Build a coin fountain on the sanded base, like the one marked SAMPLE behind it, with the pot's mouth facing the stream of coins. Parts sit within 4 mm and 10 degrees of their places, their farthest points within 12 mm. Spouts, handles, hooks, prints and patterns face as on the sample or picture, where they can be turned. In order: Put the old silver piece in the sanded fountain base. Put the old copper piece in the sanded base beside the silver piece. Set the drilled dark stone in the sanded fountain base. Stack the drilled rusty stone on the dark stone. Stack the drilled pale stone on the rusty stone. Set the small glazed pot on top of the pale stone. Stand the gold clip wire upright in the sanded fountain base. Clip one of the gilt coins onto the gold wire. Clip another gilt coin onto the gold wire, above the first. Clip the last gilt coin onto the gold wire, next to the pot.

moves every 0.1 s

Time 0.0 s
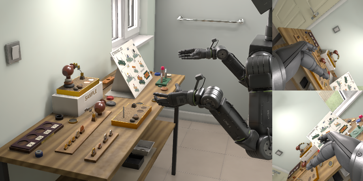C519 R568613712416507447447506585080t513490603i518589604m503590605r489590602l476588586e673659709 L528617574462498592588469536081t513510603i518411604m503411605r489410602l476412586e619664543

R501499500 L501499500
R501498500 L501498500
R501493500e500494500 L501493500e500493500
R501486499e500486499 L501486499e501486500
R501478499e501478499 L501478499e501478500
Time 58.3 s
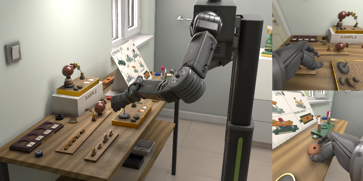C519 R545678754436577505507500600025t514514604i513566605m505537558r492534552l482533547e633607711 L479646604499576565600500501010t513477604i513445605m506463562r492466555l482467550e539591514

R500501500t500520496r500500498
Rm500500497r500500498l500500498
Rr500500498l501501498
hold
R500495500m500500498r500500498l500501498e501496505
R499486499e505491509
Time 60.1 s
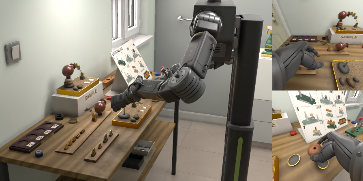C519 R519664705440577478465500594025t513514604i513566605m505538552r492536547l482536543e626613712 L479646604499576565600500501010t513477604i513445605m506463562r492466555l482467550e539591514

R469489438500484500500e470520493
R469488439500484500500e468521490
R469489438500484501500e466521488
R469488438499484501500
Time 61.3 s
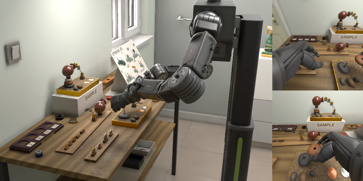C519 R488654645460577451423500564025t513514605i513565605m505538552r492536547l482536543e588629695 L479646604499576565600500501010t513477604i513445605m506463562r492466555l482467550e539591514

R480497461499489500500
R488505476
R495508489
R500507497
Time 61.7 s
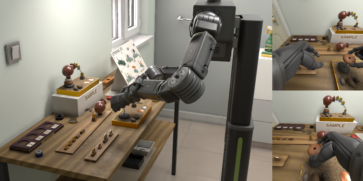C519 R484655636464577448418501558025t513514605i513565605m505538552r492536547l482536543e581630691 L479647604499576565600500501010t513477604i513445605m506463562r492466555l482467550e539591514

hold
hold
Rt503521495i502481496
hold
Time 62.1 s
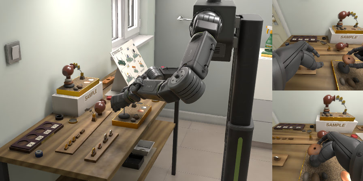C519 R484656636464577448418501558025t513514604i513565605m505538552r492536547l482536543e581630690 L479646604499576565600500501010t513477604i513445605m506463562r492466555l482467550e539591514

hold
R503500501
R505502502
R505505502
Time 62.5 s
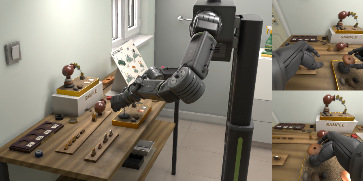C519 R485656636464577448418501558025t514514604i513566605m505538552r492536547l482536543e581630690 L479646604499576565600500501010t513477604i513445605m506463562r492466555l482467550e539591514

R504508501
R502512501
R502517500
R501520501
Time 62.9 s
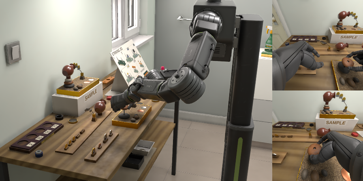C519 R485661636464577447418501558025t515514604i513565605m505538552r492536547l482536543e582630690 L479646604499576565600500501010t513477604i513445605m506463562r492466555l482467550e539591514

R501520501
R501516501
R502511501
R501506501
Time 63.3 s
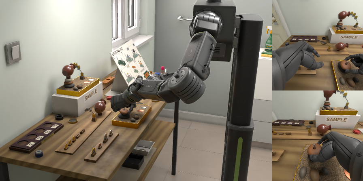C519 R485666636464577448418501558025t515514604i513565605m505538552r492536547l482536543e583630689 L479646604499576565600500501010t513477604i513445605m506463562r492466555l482467550e539591514

hold
Rt500520495
hold
hold
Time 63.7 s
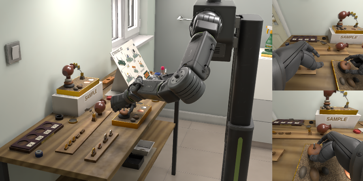C519 R485666636464577448418501558025t514514604i513565605m505538552r492536547l482536543e583630689 L479646604499576565600500501010t513477604i513445605m506463562r492466555l482467550e539591514

R502500501t501511499i501490499
R502501501t501500500i500500501
Rt501499500i500501500
R501501500t501499500i500501500
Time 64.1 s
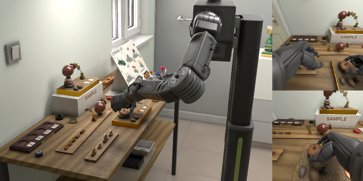C519 R485667637464577448418501558028t514512604i512567606m505538552r492536547l482536543e583630689 L479646604499576565600500501010t513477604i513445605m506463562r492466555l482467550e539591514

R501500500t500498500i500501500
Rt500498500i500502500
Rt499495500i500505500m500499504r500499503l500498502
Rt499496500i500503500m500498506l500499502
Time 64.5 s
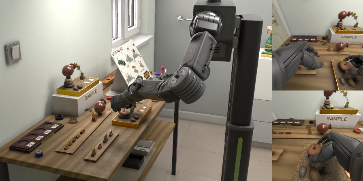C519 R485667636464577448418501558033t514509605i512571606m505537555r492535548l482534544e583630689 L479646604499576565600500501010t513477604i513445605m506463562r492466555l482467550e539591514

Rt499498500i500501500m500498506r500498506l500498505
Rm500500505r500500504l500499503
R503495504t499494500i500506500m500500504r500500502e500499507
R507488510t499491500i500509500r500500502l500500501e504498514
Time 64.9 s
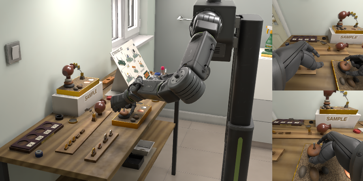C519 R486666637464577448418501558038t513505605i512575606m505536561r492535552l481533547e583630689 L479646604499576565600500501010t513477604i513445605m506463562r492466555l482467550e539591514

R516484521500502501500m500500502r500499503l501500503e515498520
R528487534500507501500e531497521
R539492544500511500500e545495521
R545496550500515500500e553491520
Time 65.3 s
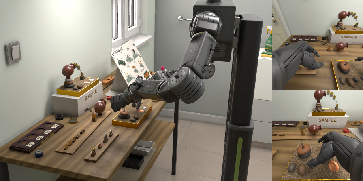C519 R494663647460577450423500564047t512498605i512580606m505536562r492534555l482533550e591629696 L479646604499576565600500501010t513477604i513445605m506463562r492466555l482467550e539591514

R546498554500516500500e555487520
R544499556500516500500e553484520
R541500559500516500500e550481521
R538500561500517500500e546479520
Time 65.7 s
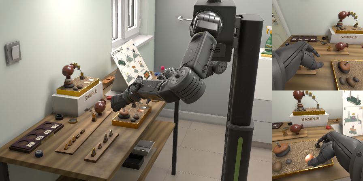C519 R508662666452577458435501576047t512498605i512580606m505536562r492534555l482533550e609624702 L479646604499576565600500501010t513477604i513445605m506463562r492466555l482467550e539591514

R535500563501517501500e541477520
R533500564501517500500e537476519
R531500565501517500500e534475518
R530500566500517500500e531474517
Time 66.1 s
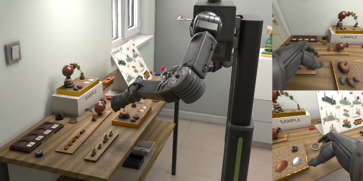C519 R519662686445577468450501587047t512498605i512580606m505536562r492534555l482533550e622617709 L479646604499576565600500501010t513477604i513445605m506463562r492466555l482467550e539591514

R529500566500517500500e528474516
R529500566500517500500e526474514
R529500566501517500500e523475512
R528500566501517500500e521475511
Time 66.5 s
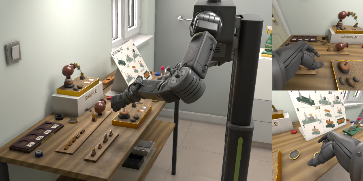C519 R528662708440577478467501594047t512498605i512580606m505536562r492534555l482533550e631608714 L479646604499576565600500501010t513477604i513445605m506463562r492466555l482467550e539591514

R529501566501517500500e519477509
R529501566501517500500e517478508
R529500566501517500500e515480507
R528500566501517500500e512482506
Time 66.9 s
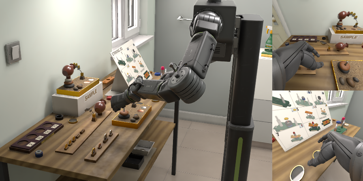C519 R537662729437577490484501599047t512498605i512580606m505536562r492534555l482533550e636600718 L479646604499576565600500501010t513477604i513445605m506463562r492466555l482467550e539591514

R528500566501517500500e510484505
R528500566501518500500e508486505
R529500566501518500500
R529500566500518500500e506496497
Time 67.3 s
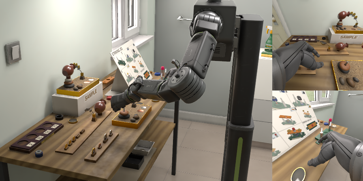C519 R546662750436577502503500600047t512498605i512580606m505536562r492534555l482533550e639595720 L479646604499576565600500501010t513477604i513445605m506463562r492466555l482467550e539591514

R529500566500517500500
R529500566500517500500
R529500566501517500500e498505498
R528500566501517500500
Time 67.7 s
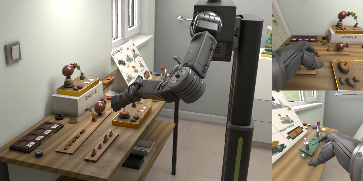C519 R555662772437577513521500598047t512498605i512580606m505536562r492534555l482533550e640594719 L479646604499576565600500501010t513477604i513445605m506463562r492466555l482467550e539591514

R526502566501518500500
R524504567501518500500e483505513
R520507568501518500500e476506519
R517510569500518500500
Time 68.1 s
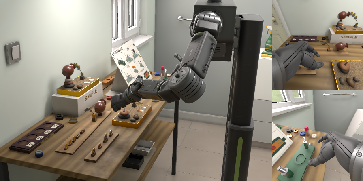C519 R563664794441577525539500592047t512498605i512580606m505536562r492534555l482533550e636596723 L479646604499576565600500501010t513477604i513445605m506463562r492466555l482467550e539591514

R513514568500517500500
R510516567500517500500
R507517562500516499500e450514521
R504517555501514499500e448513519
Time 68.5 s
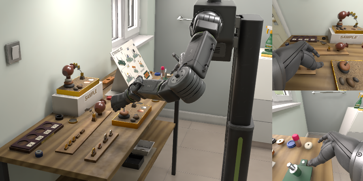C519 R566669815446577534554501584047t512498605i512580606m505536562r492534555l482533550e623600730 L479646605499576564600500501010t513477604i513445605m506463562r492466555l482467550e539591514

R501516542501511499500
R498516527
R497512514500504500500
R499508505
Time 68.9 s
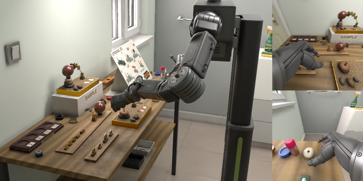C519 R565674825449577539560500580047t512498605i512580606m505536562r492534555l482533550e609604734 L479646605499576564600500501010t513477604i513445605m506463562r492466555l482467550e539591514

hold
hold
hold
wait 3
R501499498
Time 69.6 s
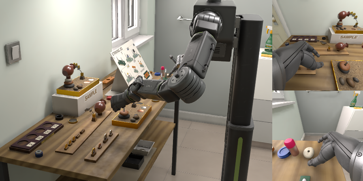C519 R565675825449577539561500579047t512498605i512580606m505536562r492534555l482533550e607604734 L479646605499576564600500501010t513477604i513445605m506463562r492466555l482467550e539591514

hold
hold
hold
R494503502500503500500t500502500i500499500
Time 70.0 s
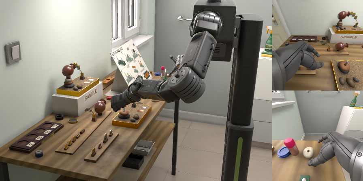C519 R565675825449577539561500579047t512498605i512580606m505536562r492534555l482533550e608604734 L479646605499576564600500501010t513477604i513445605m506463562r492466555l482467550e539591514

R487507505500507500500t500508500i500493500
R483510506500509500500t500512500i500489500
R484509505500508500500t500511500i500490500
R490506503t500510500i500490500
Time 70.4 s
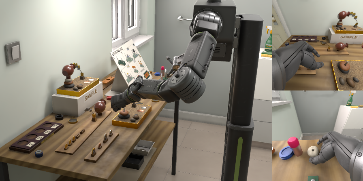C519 R561678827452577543567500574032t512509605i512570606m505536562r492534555l482533550e598607734 L479646605499576564600500501010t513477604i513445605m506463562r492466555l482467550e539591514

Rt500509500i500489500
R499501499500501500500t500509500i500488500
R501501499t500509500
Rt500502499i501494498
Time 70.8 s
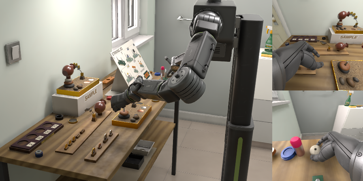C519 R560678827453577544569500573022t513515605i513563606m505536562r492534555l482533550e595608734 L479646604499576565600500501010t513477604i513445605m506463562r492466555l482467550e539591514

Rt500509498i501487497m500500498r500500498l500500498
Rt500516496i502480494m500500497
Rt500519496i502480495r500500497
Rt501520495i503479494m500500497l501500498
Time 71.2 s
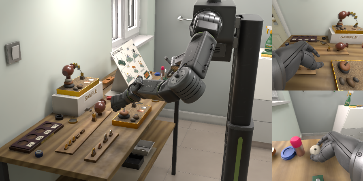C519 R560678827454577544569500573021t513515605i513561605m505536560r492534553l482533548e594608734 L479646604499576565600500501010t513477604i513445605m506463562r492466555l482467550e539591514

Rm500500497r500500498
Rr500500498l500500498
Rm500500497r500500498l500500498
R501495499
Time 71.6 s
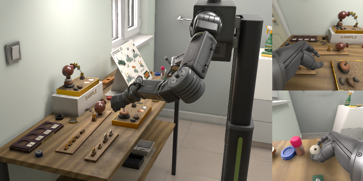C519 R560678827453577544569500573020t514516604i514561605m505536557r492534551l482533546e594608734 L479646604499576565600500501010t513477604i513445605m506463562r492466555l482467550e539591514

R501485499t500519496m500500498r500500498l500500498
R505477489500497500500t500517497i501483496m500500498r500500498
R511473472500493500500t501511498i500489498l500501498
R517474453500488500500t502510498i500490498m500501498r499501499e576483488
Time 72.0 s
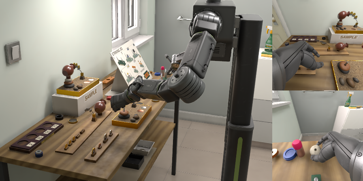C519 R561673825453577543567500574021t512515604i513561605m505536554r492533549l482533544e604606733 L479646605499576564600500501010t513477604i513445605m506463562r492466555l482467550e539591514

R520478441500485500500t503513498i501488498e577479483
R518481435500483500500t503515497i502486497l500501499e570478478
R512484432500483501500t502517497i502484496r500501499e560481475
R503486432500482501500t501519496i502482495e549484474
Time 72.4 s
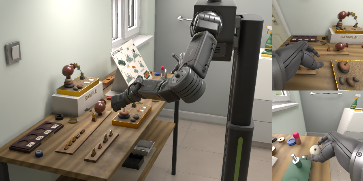C519 R566667805446577534553500585021t513515604i513561605m505537553r491534548l482535543e628600726 L479646604499576565600500501010t513477604i513445605m506463562r492466555l482467550e539591514

R494489432500482501500t502521495i503480494r500501499e538488476
R485491433500482500500r500501499e528492479
R477492435500483500500e519496482
R472493436500483501500r500501500e512500485
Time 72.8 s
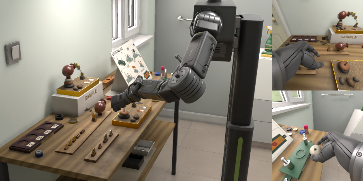C519 R562663783441577524536499593021t513515604i514560605m505537553r492536547l482535543e638597719 L479646604499576565600500501010t513477604i513445605m506463562r492466555l482467550e539591514

R470495437500483501500e508502488
R469495437500483501500e505503490
R469495437499483500500e503504492
R469495437499483500500e500505494
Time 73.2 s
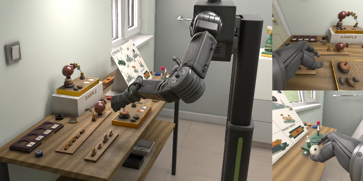C519 R551662763438577513519499598021t513515604i514560605m505537553r492536547l482535543e640598715 L479646604499576565600500501010t513477604i513445605m506463562r492466555l482467550e539591514

R468495438499483500500e497507495
R468495438500483501500e495509496
R468494438500483501500e492510497
R468494437499483501500e490512498
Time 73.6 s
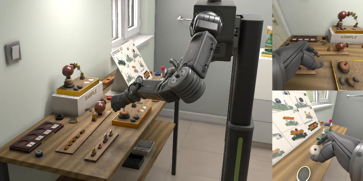C519 R541660742436577501501499600021t513515604i514560605m505537553r492536547l482535543e639601714 L479646604499576565600500501010t513477604i513445605m506463562r492466555l482467550e539591514

R469494437499483500500e487514499
R468495437499482500500t504521495i501481495e484516499
R468495438500482500500e481518498
R468495438500482501500e479520497
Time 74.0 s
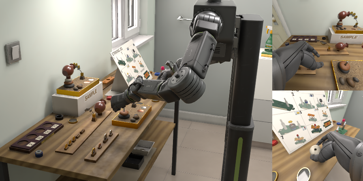C519 R530659722438577489482500598021t514515604i513560605m505537553r492536547l482535543e634606713 L479646604499576565600500501010t513477604i513445605m506463562r492466555l482467550e539591514

R468494438499483501500e476521495
R468494437499483501500e473523494
R468494437499483500500e470523492
R468494437500483500500e468524490
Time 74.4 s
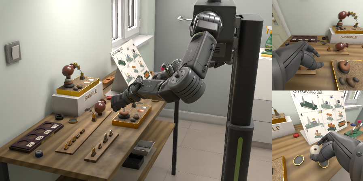C519 R519657702440577478465500594021t515515604i512560605m505537553r492536547l482535543e626613710 L479646604499576565600500501010t513477604i513445605m506463562r492466555l482467550e539591514

R468494438500483500500t501520495e466524488
R468494438499482500500e464523487
R468495437499482500500e461522485
R468494437499482501500e459521483
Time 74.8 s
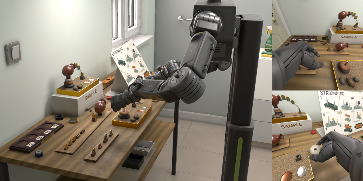C519 R509656682446577467448500585021t515515604i512561605m505537553r492536547l482535543e614621706 L479646604499576565600500501010t513477604i513445605m506463562r492466555l482467550e539591514

R467494437500483501500e457519481
R468494438500483501500e456517480
R468494438500483500500e454515479
R468494438499483500500e453512478
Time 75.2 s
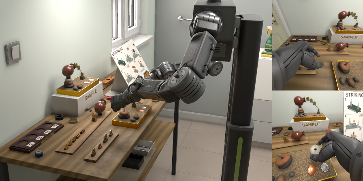C519 R498654661453577458433500575021t515515604i512561605m505537553r492536547l482535543e601627699 L479646604499576565600500501010t513477604i513445605m506463562r492466555l482467550e539591514

R468494438499483500500t500520495e452509477
R470494442499484500500e455506477
R474496448500485501500e459503480
R480501461500488501500
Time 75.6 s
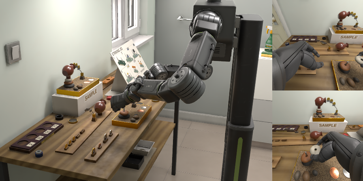C519 R488653642461577450421500562021t513516604i512561605m505537553r492536547l482535543e586630692 L479647604499576565600500501010t513477604i513445605m506463562r492466555l482467550e539591514

R488507476
R495509489
R500506496499499500500
R501502499
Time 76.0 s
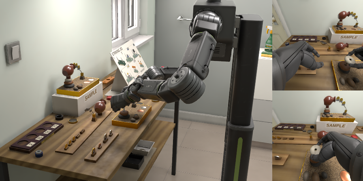C519 R485655636464577448418500557021t513516604i512561605m505537553r492536547l482535543e582630690 L479646604499576565600500501010t513477604i513445605m506463562r492466555l482467550e539591514

R501500500
hold
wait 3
R501499502
hold
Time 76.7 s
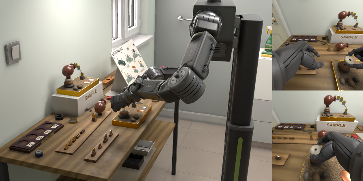C519 R485655636464577447418500557021t513516604i512561605m505537553r492536547l482535543e582630689 L479646604499576565600500501010t513477604i513445605m506463562r492466555l482467550e539591514

hold
hold
R502501500
R502503500
R502505499
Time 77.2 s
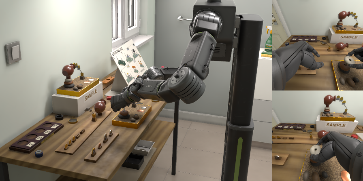C519 R485656636464577447418500557021t513516604i512561605m505537553r492536547l482535543e582630690 L479646604499576565600500501010t513477604i513445605m506463562r492466555l482467550e539591514

R502507500
R502511500
R502515501
R502515501
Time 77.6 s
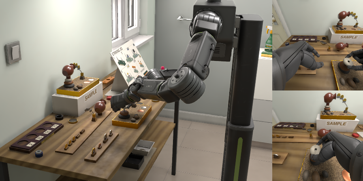C519 R485659636464577447418500557020t513516604i513561606m505537553r492536547l482535543e582630689 L479647604499576565600500501010t513477604i513445605m506463562r492466555l482467550e539591514

R502511501
hold
hold
hold
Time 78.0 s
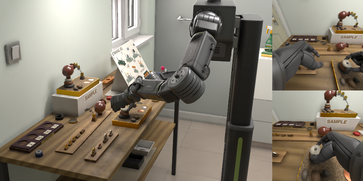C519 R485662636464577447418500557020t513516604i513561606m505537553r492536547l482535543e583630689 L479646604499576565600500501010t513477604i513445605m506463562r492466555l482467550e539591514

hold
R501501501t501515497i502484496
R501502501t500505499i500495499
Rt500499500i500501500
Rt500499500i500501500
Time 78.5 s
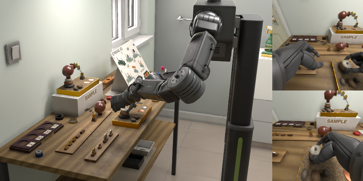C519 R485663636464577447418500557022t513515604i512562606m505537553r492536547l482535543e583630688 L479646604499576565600500501010t513477604i513445605m506463562r492466555l482467550e539591514

Rt500499500i500502500
Rt500498500i500502500
Rt500496500i500505500m500500502r500499501l500499501
Rm500499505r500500503
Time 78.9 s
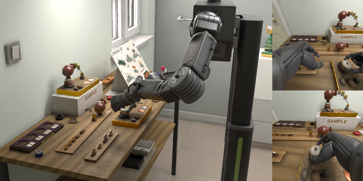C519 R485663636464577447418500557026t513512604i512565606m505537553r492536547l482535543e583630688 L479646604499576565600500501010t513477604i513445605m506463562r492466555l482467550e539591514

Rt500499500i500502500m500500505r500499503l500499503
Rm500500505r500497504l500499503
R503496503m500500505r500498505l501499505 L499500506499501500500t500506500i500494500
R506490508 L494502514499502500500t500512500i500488500
